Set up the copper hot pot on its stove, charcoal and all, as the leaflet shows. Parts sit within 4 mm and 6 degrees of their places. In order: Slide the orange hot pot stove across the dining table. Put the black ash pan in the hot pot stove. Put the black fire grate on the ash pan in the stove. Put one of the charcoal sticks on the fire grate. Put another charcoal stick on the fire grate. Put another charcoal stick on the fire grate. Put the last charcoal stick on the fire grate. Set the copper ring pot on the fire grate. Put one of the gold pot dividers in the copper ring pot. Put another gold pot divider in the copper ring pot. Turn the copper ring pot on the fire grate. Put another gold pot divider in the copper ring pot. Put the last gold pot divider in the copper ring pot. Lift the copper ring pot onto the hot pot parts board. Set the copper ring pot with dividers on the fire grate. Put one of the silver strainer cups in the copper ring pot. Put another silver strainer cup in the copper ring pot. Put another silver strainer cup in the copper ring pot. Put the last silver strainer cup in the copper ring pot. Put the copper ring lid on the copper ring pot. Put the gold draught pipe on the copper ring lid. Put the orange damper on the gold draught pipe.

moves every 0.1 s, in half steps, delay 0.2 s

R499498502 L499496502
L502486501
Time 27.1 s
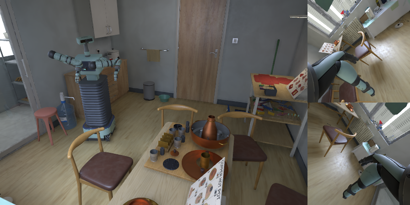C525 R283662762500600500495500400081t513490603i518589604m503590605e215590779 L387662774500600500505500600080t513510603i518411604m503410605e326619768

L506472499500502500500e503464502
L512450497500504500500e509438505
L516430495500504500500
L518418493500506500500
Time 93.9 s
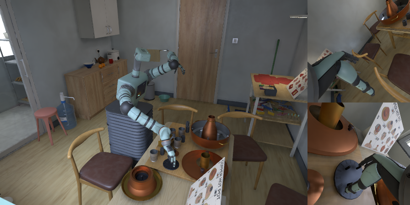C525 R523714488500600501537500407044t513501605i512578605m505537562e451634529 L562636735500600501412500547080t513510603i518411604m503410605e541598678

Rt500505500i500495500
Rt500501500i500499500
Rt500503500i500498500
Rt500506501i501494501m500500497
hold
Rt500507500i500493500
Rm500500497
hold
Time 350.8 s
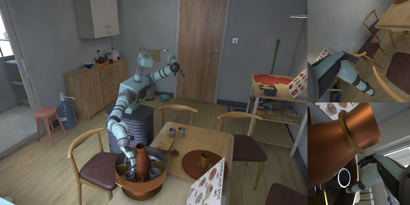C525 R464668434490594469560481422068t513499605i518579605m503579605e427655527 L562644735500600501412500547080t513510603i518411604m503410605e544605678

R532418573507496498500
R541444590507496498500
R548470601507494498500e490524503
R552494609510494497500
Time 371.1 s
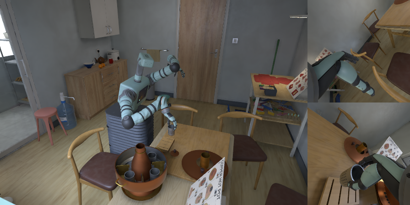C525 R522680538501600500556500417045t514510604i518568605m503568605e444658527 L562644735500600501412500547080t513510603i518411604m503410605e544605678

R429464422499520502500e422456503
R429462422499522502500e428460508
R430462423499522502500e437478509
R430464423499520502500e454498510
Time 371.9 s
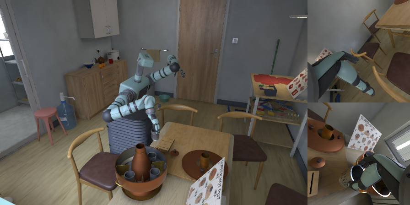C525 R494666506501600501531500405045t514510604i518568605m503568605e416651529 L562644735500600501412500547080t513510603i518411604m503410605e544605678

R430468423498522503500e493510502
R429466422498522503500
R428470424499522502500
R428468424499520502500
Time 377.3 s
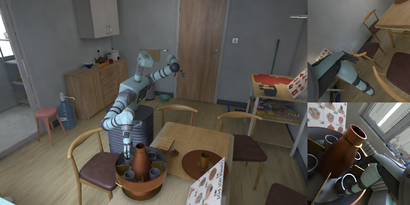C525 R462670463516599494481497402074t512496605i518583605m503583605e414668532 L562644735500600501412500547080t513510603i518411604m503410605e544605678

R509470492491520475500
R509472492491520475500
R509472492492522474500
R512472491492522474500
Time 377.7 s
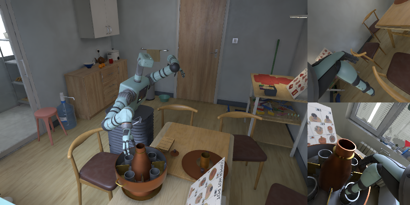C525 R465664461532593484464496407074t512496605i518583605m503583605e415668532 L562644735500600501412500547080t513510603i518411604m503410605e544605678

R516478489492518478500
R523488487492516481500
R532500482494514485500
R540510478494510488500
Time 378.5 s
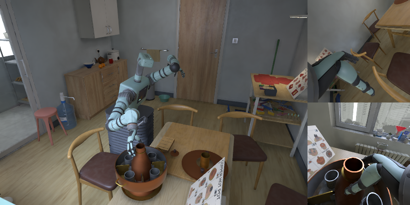C525 R477663452548582469446500416074t512496605i518583605m503583605e424668530 L562644734500600501412500547080t513510603i518411604m503410605e544605678

R498494503
hold
Rt501502500i500497500m500498500
Rt501508500i500491500m500492500
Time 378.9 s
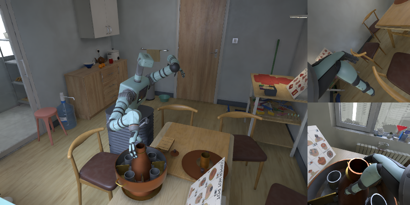C525 R478663452548582469446500416074t512496605i518583605m503583605e424668530 L562644735500600501412500547080t513510603i518411604m503410605e544605678

Rt500511500i500488500m500488500
Rt500511500i500488500m500488500
Rt500511500i500488500m500488500
Rt500511500m500501500
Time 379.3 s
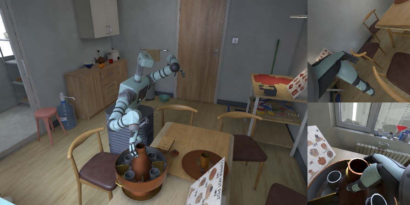C525 R478663452548582469446500416053t513506605i518571605m503573606e424668530 L562644735500600501412500547080t513510603i518411604m503410605e544605678

Rt501514499i500492499m500495499
Rt502531494i499482497m500489498
Rt503542487i499473493m501483496
hold
Rt503542486i500470492m501481496
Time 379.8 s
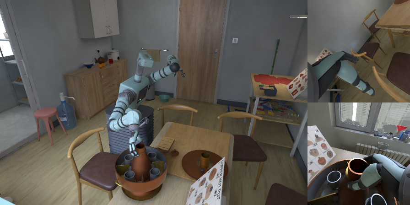C525 R478663452548582469446500416047t514510605i519568605m504572605e424668530 L562644735500600501412500547080t513510603i518411604m503410605e544605678

Rt503542485
Ri499471492
hold
R499492502
R499490502
R498488503
R498486503498498499500
R498486506498496499500
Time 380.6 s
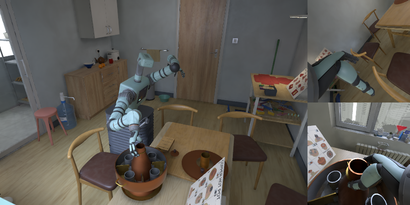C525 R478663452548582469446500416047t513510604i518567605m504571605e424667530 L562644735500600501412500547080t513510603i518411604m503410605e544605678

R498486506498494499500
R497486508
R497486508500496500500
hold
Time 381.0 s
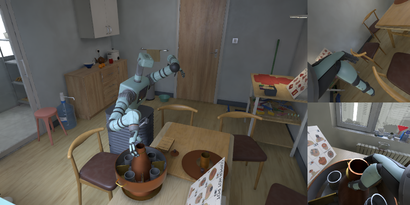C525 R478662452549582470448500415047t512510604i517568605m504571605e424668530 L562644734500600501412500547080t513510603i518411604m503410605e544605678

hold
R497488508
R497490508
R497492508
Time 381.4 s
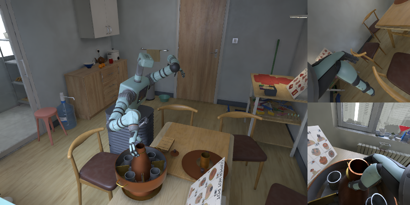C525 R478662452549582471449501414047t512510604i518568605m504572605e424668530 L562644734500600501412500547080t513510603i518411604m503410605e544605678

R497494508
hold
Rt505542486m500482496
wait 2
R498490506
R498486506
R498484506
R497484508
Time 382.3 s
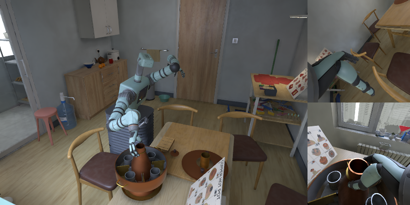C525 R478662452549582471449501414047t512510604i518568605m504572605e423668530 L562644734500600501412500547080t513510603i518411604m503410605e544605678

R497484508
hold
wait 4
R498486509
R497488508t507542485
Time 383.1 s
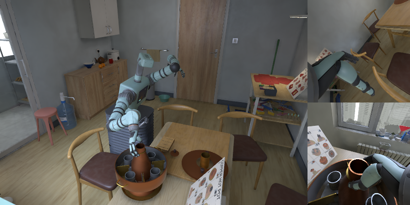C525 R478662452549582471449501414047t512510604i517568605m503572605e424667530 L562644734500600501412500547080t513510603i518411604m503410605e544605678

R495490509
R497492508
R497492508
hold
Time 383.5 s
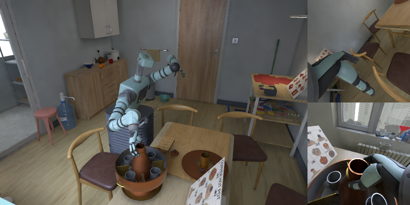C525 R478663452549582471449500414047t512510604i518568605m504572605e423668530 L562644734500600501412500547080t513510603i518411604m503410605e544605678

R498492506
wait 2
R498492506500502500500
R498490506500504500500
R498490506500504500500
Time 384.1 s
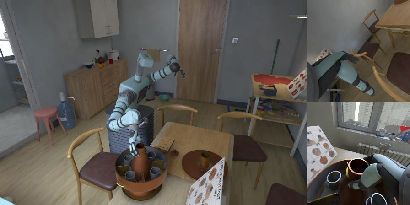C525 R478663452549582471449500414047t513510604i518568605m504572605e423668530 L562644734500600501412500547080t513510603i518411604m503410605e544605678

R498490506500504500500
hold
R498490506497504500500
hold
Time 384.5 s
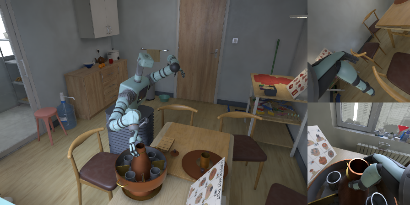C525 R478663452549582470447501415047t512510604i518568605m504572605e424668530 L562644734500600501412500547080t513510603i518411604m503410605e544605678

hold
hold
hold
R498490506500502500500
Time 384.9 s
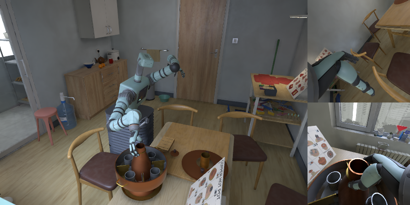C525 R478663452548582469446500416047t512510604i518568605m504572605e424668530 L562644734500600501412500547080t513510603i518411604m503410605e544605678

hold
hold
Rt508542485m499481495
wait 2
R499494504500500500500
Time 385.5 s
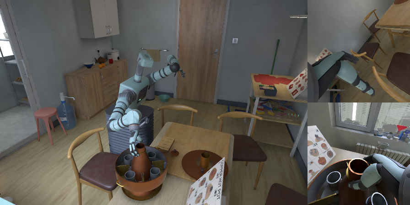C525 R478662452548582470446501416047t512510604i518568605m503572605e424668530 L562644734500600501412500547080t513510603i518411604m503410605e544605678

hold
hold
hold
R499496504500500500500
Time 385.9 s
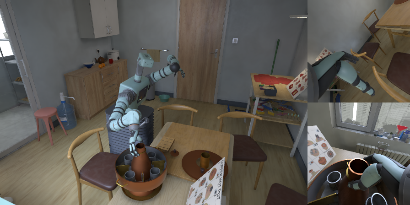C525 R478663452548582470446500416047t513510604i518568605m503572605e424668530 L562644734500600501412500547080t513510603i518411604m503410605e544605678

hold
hold
hold
R499496504500500500500
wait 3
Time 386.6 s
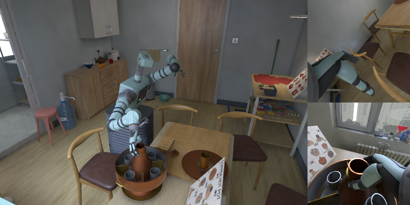C525 R478663452549582470447500415048t513510604i518568605m503572605e424668530 L562644735500600501412500547080t513510603i518411604m503410605e544605678

Rt505535491i499476495m500485497
Rt502514498i500491499m500494499
Rt500499500i500501500m500501500
Rt500499500m500501500
Rt500499500i500501500m500501500
Rt501498500i500501500m500502500
Rt501495500i500504500m500504500
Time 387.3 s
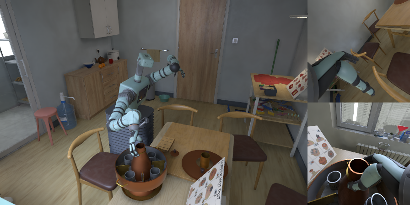C525 R478663452549582470447500415053t513507604i518571605m503574605e424668530 L562644735500600501412500547080t513510603i518411604m503410605e544605678

Rt500490500i500510500m500511500
Rt499489500i500515500m500512500
Ri500508500m500507500
Rt500497500i500501500m500501500
Ri500497500m501497500
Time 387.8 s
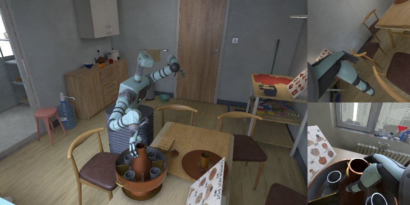C525 R478663452548582470447500415078t513496604i518586605m503586605e424668530 L562644735500600501412500547080t513510603i518411604m503410605e544605678

Ri500500499
Ri500505498m500498500
Ri500506497
Ri500506497
Ri500502498
Ri500501499
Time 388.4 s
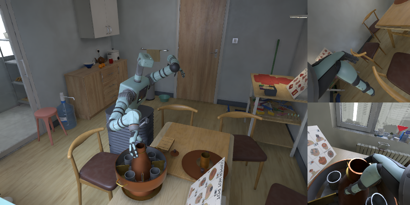C525 R478663452548582470447500415074t513496604i517582606m503583605e424668530 L562644735500600501412500547080t513510603i518411604m503410605e544605678

Ri500501499
Ri500502498
R496494502500502500500i500503498
R490492503500504500500i501504497
R480488510498504499500i500503498
R467484520
R450482535
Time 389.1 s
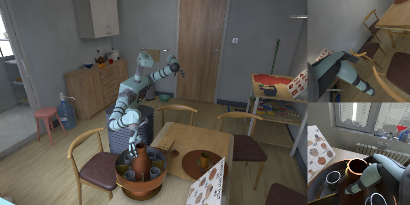C525 R476662453548582468445500416075t513496604i518582605m503583605e423668530 L563644735500600501412500547080t513510603i518411604m503410605e544605678

R438478543
R449478546
R470484545500498503500
R499488557502490504500
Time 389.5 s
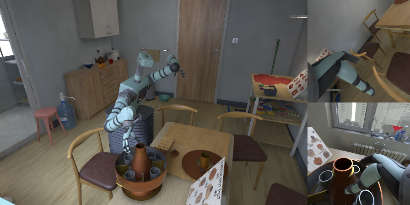C525 R466658460549581468445500416075t513496604i517583605m503583605e416673533 L562644735500600501412500547080t513510603i518411604m503410605e544605678

R525490572502484504500
R541492585501482506500
R546492594501480506500
R548492595504480505500
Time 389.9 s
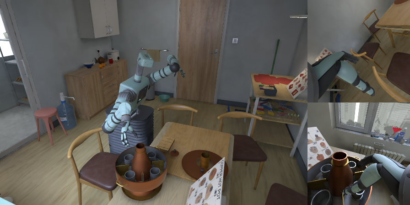C525 R469657476549583472453498412075t513496604i517583605m503583605e413675535 L562644735500600501412500547080t513510603i518411604m503410605e544605678

R547492590504480505500
R553494572501478506500
R562498551501476506500
R579500538502472507500e538478481
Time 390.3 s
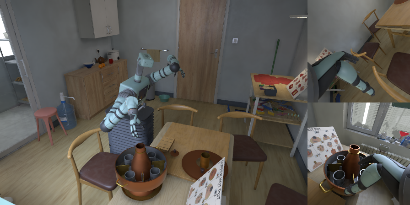C525 R479656494549585479467496406075t513496604i517583605m503583605e410670534 L562644735500600501412500547080t513510603i518411604m503410605e544605678

R595502534502466507500e554480479
R602502531501464508500e562478479
R602502531501464508500e568478481
R601502533499464507500e572488485
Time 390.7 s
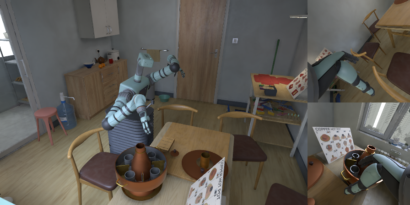C525 R496657500547588489486495401075t513496604i517583605m503583605e420664530 L562644735500600501412500547080t513510603i518411604m503410605e544605678

R601502533501464506500e581498490
R602502531501464506500e589508496
R604502530501464506500e599514503
R604506525498466506500e603520511
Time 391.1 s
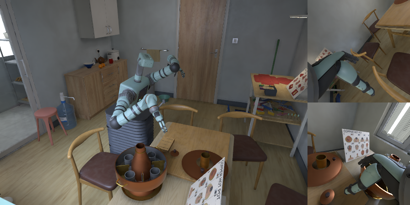C525 R521659508540591503516496401075t513496604i517583605m503583605e437662527 L562644735500600501412500547080t513510603i518411604m503410605e544605678

R607510519498466506500e602520518
R607512515499466504500e600516524
R605514511499468504500
R598514510499470504500
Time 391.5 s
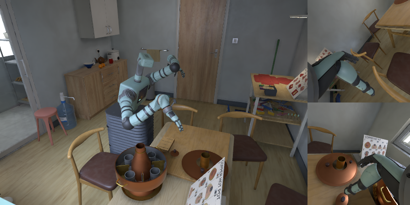C525 R544662512533594512540498409075t513496604i517583605m503583605e459665530 L562644735500600501412500547080t513510603i518411604m503410605e544605678

R588510510499474504500
R568506510498480503500
R547504508497486500500
R522500504498492499500
